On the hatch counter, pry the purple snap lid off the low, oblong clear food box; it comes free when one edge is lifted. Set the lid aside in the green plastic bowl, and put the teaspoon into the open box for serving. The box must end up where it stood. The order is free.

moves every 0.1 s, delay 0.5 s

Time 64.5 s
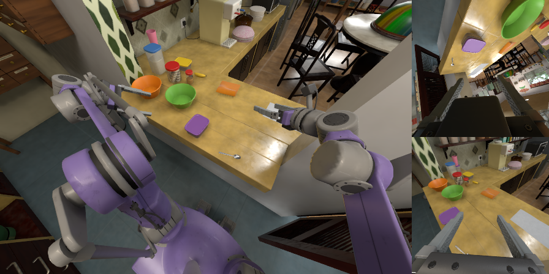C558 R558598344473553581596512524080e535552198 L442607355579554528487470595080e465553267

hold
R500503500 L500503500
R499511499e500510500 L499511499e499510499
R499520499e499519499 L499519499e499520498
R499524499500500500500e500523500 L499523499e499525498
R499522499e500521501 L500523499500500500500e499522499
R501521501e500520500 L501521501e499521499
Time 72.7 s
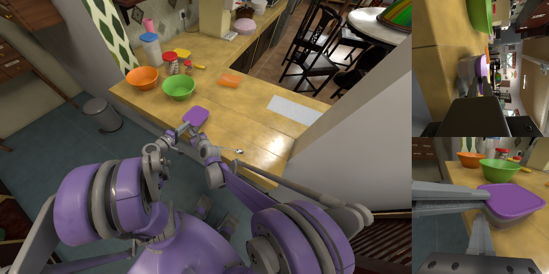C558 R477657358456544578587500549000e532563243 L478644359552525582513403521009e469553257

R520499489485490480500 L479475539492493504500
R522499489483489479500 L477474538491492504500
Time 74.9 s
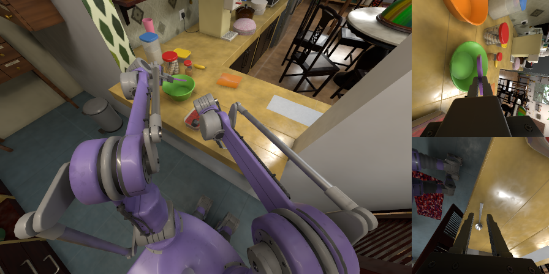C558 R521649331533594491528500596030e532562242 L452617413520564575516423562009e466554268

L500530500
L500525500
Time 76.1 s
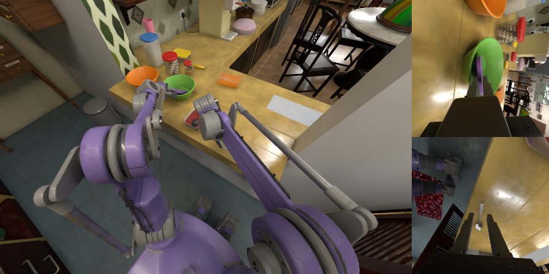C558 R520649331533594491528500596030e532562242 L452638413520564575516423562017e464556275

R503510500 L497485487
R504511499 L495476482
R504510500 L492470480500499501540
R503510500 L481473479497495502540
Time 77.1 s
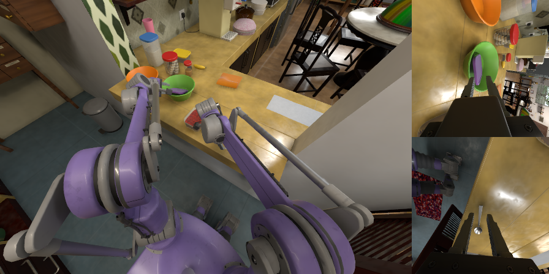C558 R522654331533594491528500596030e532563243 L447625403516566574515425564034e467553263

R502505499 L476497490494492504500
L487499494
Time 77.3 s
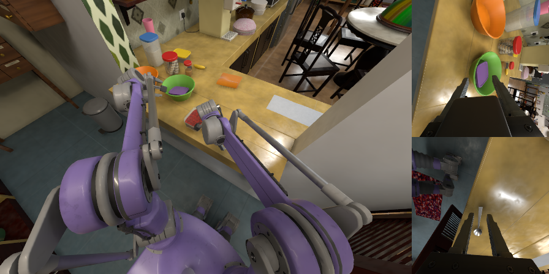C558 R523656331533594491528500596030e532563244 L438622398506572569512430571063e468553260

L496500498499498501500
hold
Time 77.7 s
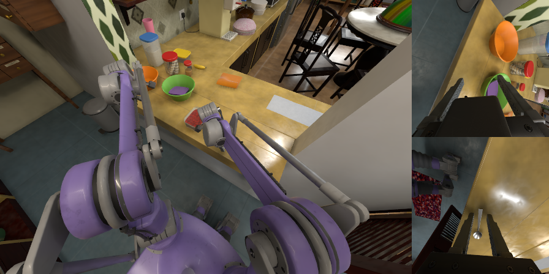C558 R524659331533594491528500596030e532564244 L422621391489580559503441581080e468553260

hold
hold
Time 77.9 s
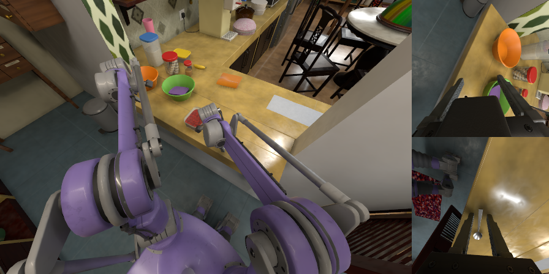C558 R524659330533594491528500596030e532564244 L418620389485582555500444583080e468553260

hold
hold
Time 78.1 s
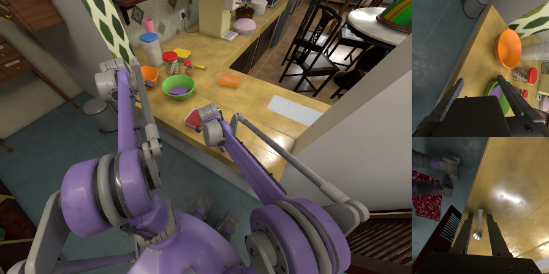C558 R524659330533594491528500596030e532564244 L417620389484582555500444583080e468553260

hold
hold
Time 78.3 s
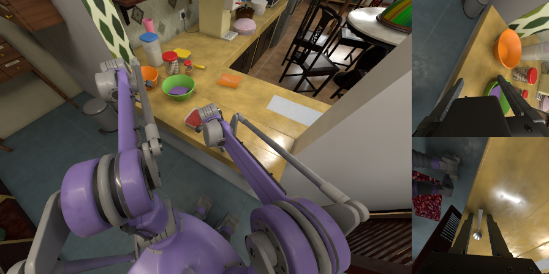C558 R524659330533594491528500596030e532564244 L418620389484582555500444583080e468553260

hold
R500488501
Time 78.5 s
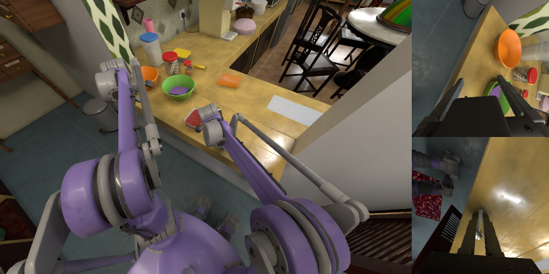C558 R524659330533594491528500596010e532564244 L418620389484582555500444583080e468553260

R499475502500497500500
R493471505499488500500
R486474510499478501500
R479481516499467502500
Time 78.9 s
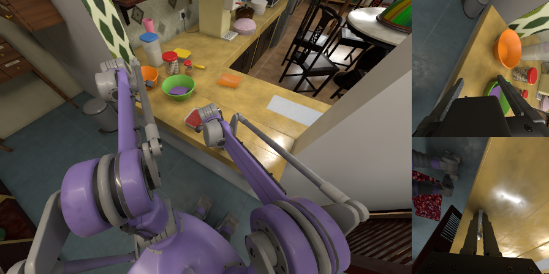C558 R524659330533594491528500596009e532564244 L418620389484582555500444583080e468553260

R474488519498460502500
R472491520498458502500
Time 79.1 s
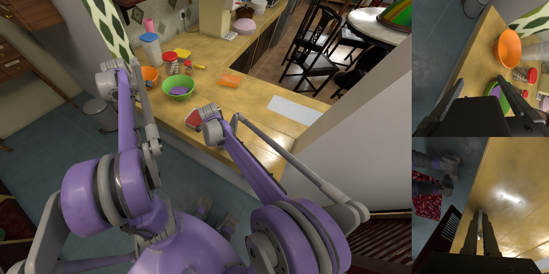C558 R524657331533594491528500596009e532563244 L418620389484582555500444583080e468553260

R472491521498457503500
R472491520498457503500
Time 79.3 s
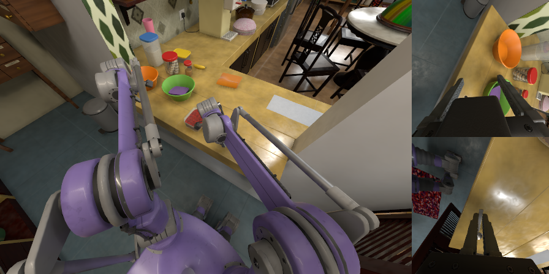C558 R523653331533594492524500597009e532562242 L418620389484582555500444583080e468553260

R471491520498457503500
R470492519498457503500
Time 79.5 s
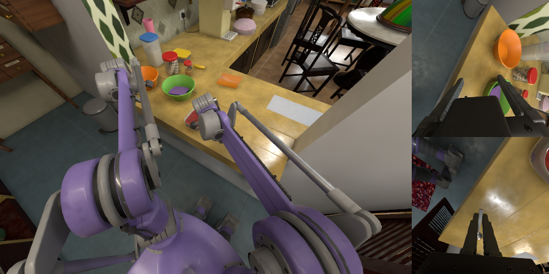C558 R520647334533594498504501600009e532561240 L418620389484582555500444583080e468553260

R471492518498458502500
R473492517499461502500
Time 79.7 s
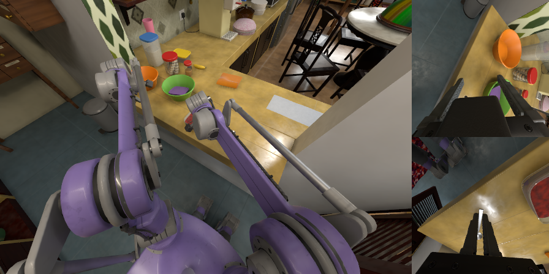C558 R512644339530595508465503593009e531561240 L418620389484582555500444583080e468553260

R477493514499466502500
R483495510499474502500
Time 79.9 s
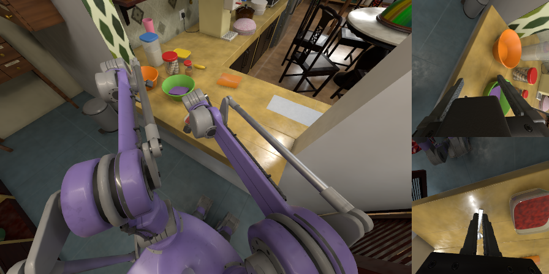C558 R506642344524596516436503577009e530561240 L418620389484582555500444583080e468553260

R488496507499483502500
R494498504500491501500
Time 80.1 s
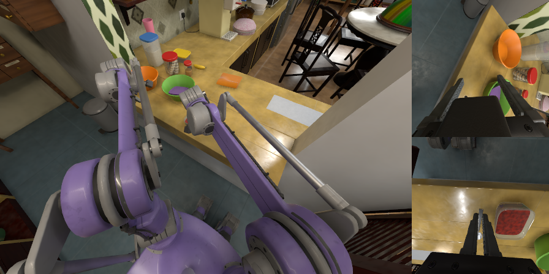C558 R499641348516597520415503552009e529562241 L418620389484582555500444583080e468553260

hold
hold
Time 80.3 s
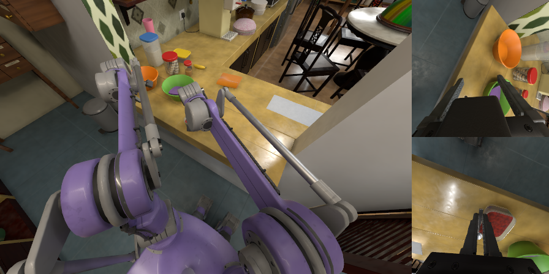C558 R494639351510597522405503531009e528563243 L418620389484582555500444583080e468553260

R500503500495500500500
R499506501490500499500
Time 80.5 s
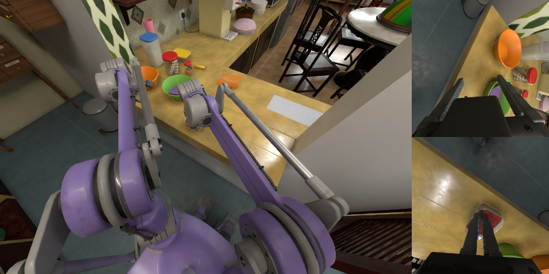C558 R489638354502597523400501504009e528564244 L418620389484582555500444583080e468553260

R499508503486500499500
R499508503484500499500
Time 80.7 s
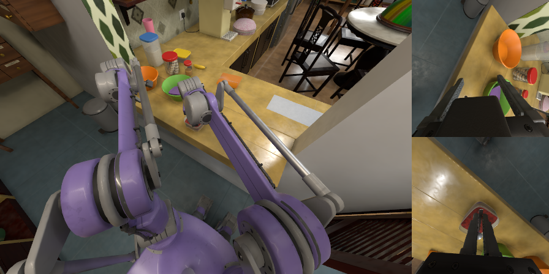C558 R487637355499597523400500496009e527564245 L418620389484582555500444583080e468553260

R499509503483501500500
R499509503484501499500
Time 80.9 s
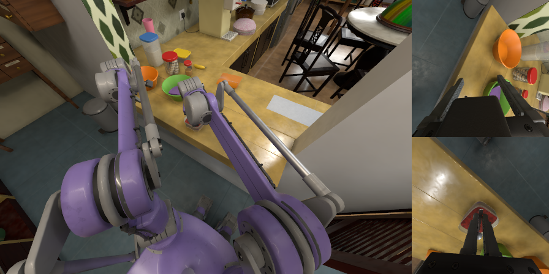C558 R487637355499597523400500496009e527564245 L418620389484582555500444583080e468553260

R499509502486500499500
R499510501489500500500
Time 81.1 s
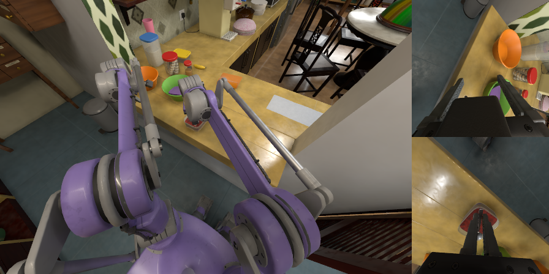C558 R487638355500599516400500496009e526567249 L418620389484582555500444583080e468553260

R500510501493500500500
R500509500
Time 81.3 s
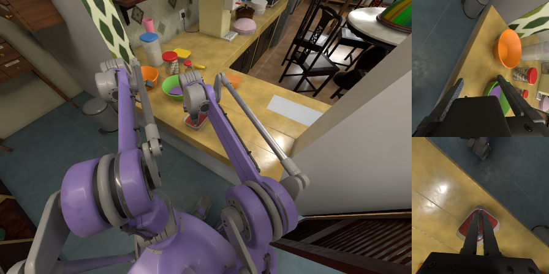C558 R487640356500600507400500496009e523573256 L418620389484582555500444583080e468553260

R500506500
R500502500501500500517
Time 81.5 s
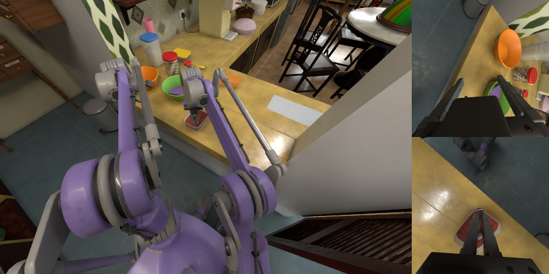C558 R487642357500600494400500497009e520581264 L418620389484582555500444583080e468553260

hold
R500501500500500500500
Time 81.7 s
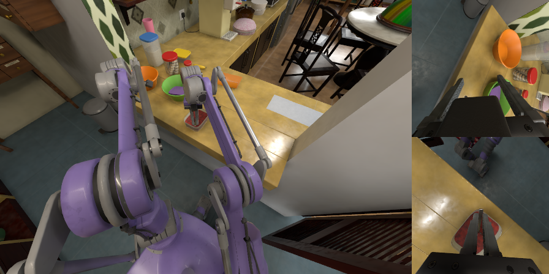C558 R487644357501598483400500496009e518588269 L418620389484582555500444583080e468553260

hold
hold
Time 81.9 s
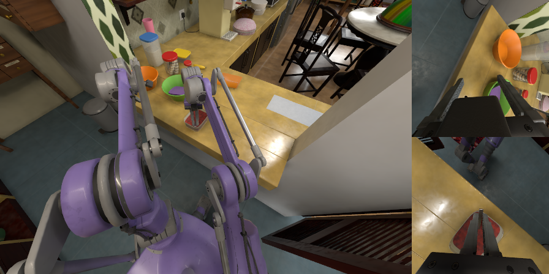C558 R487646357501598480400500496009e517590271 L418620389484582555500444583080e468553260

hold
hold
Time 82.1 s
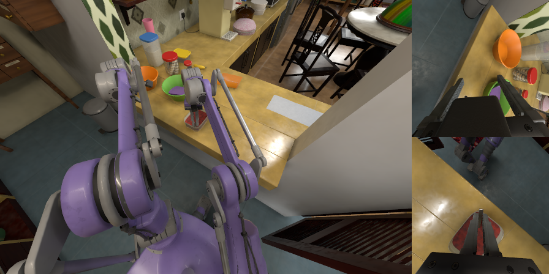C558 R487647357501598480400500496009e517590270 L418620389484582555500444583080e468553260

hold
R500487500
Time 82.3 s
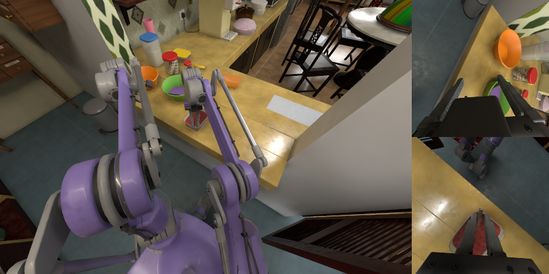C558 R487647357501598480400500496024e517590270 L418620389484582555500444583080e468553260

R503475500502501500540
R516473502509503501540
R530475503516506502540
R542477503521508503540
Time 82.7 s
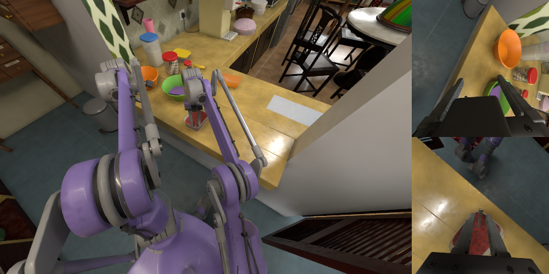C558 R487647357501598480400500496026e517590270 L418620389484582555500444583080e468553260

R547479503523508503540
R545481503523508503500
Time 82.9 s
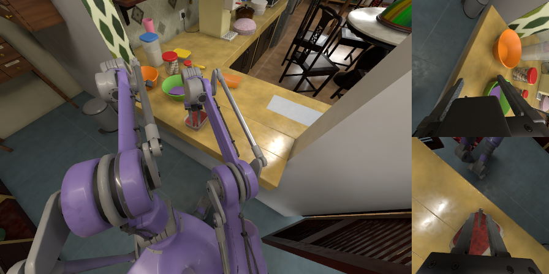C558 R487645357501598480400500496026e517590271 L418620389484582555500444583080e468553260

R540483503521508503500
R531486503517506502500
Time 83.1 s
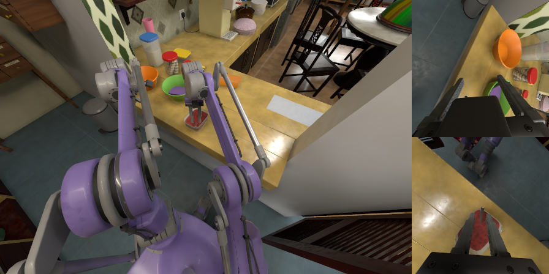C558 R488640357501599483400500497026e520585267 L418620389484582555500444583080e468553260

R522490502512504501500
R511495501
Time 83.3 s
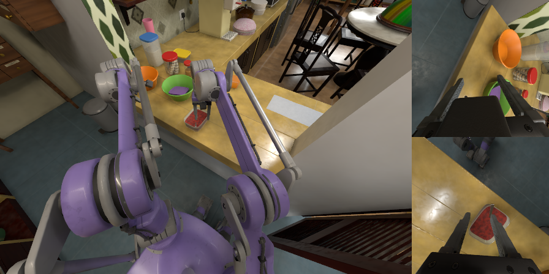C558 R498633358498600502400497504054e527573257 L417620389484582555500444583080e468553260

R503499501501501500500
hold
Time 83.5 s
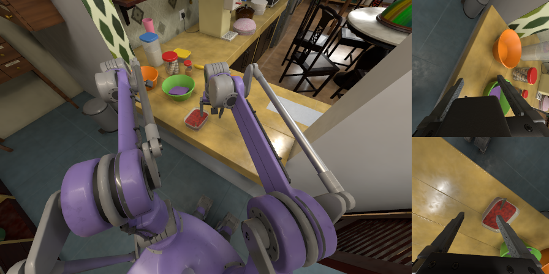C558 R508629359496598519401494510080e533564245 L417620389484582555500444583080e468553260

R500500500
hold
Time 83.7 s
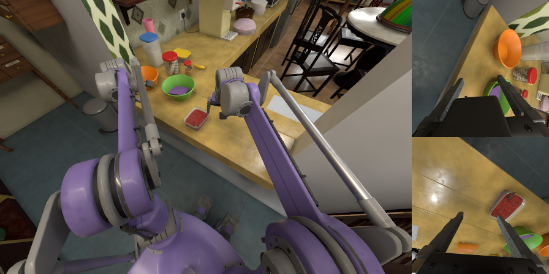C558 R514627359495595530401491513080e536560237 L418620389484582555500444583080e468553260

hold
hold
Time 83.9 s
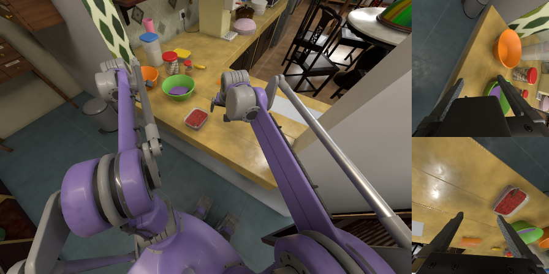C558 R518625360495593537402489514080e538559234 L418620389484582555500444583080e468553260

hold
hold
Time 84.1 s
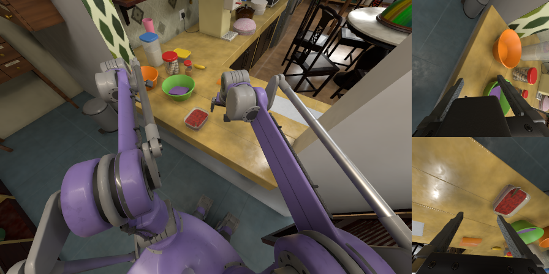C558 R519625360495593537402489515080e538559234 L418620389484582555500444583080e468553260

hold
hold
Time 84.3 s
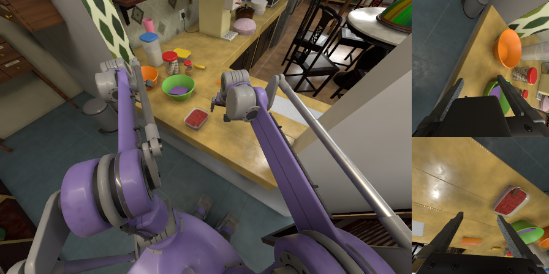C558 R519625360495593537402489515080e538559234 L418620389484582555500444583080e468553260

hold
hold
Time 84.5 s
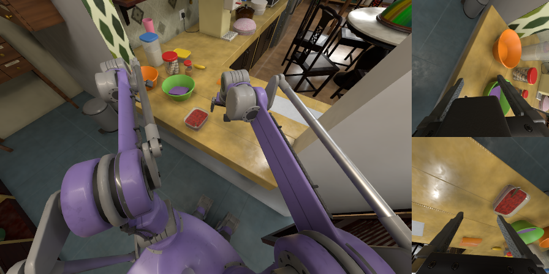C558 R519625360495593537402489515080e538559234 L418620389484582555500444583080e468553260

hold
hold
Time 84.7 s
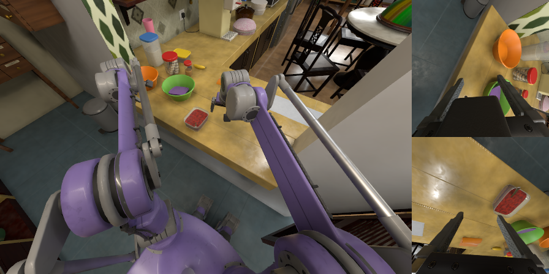C558 R519625360495593537402489515080e538559234 L418620389484582555500444583080e468553260

done
